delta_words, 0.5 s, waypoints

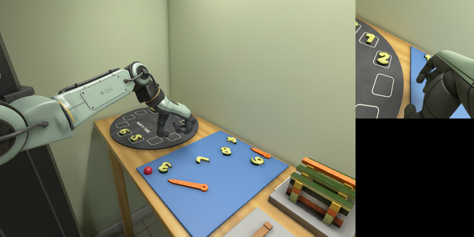R -6 356 583, 2 100 1, 96 -2 28, 33, tips 21 20 132, 21 92 133, 8 52 89, -13 48 80. Base. Camera 1270, 0 44 90, 100 0 0

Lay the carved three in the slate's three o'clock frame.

R left 32 down 9 near 111 cw 41t500500500i500500500m500500499r500500500
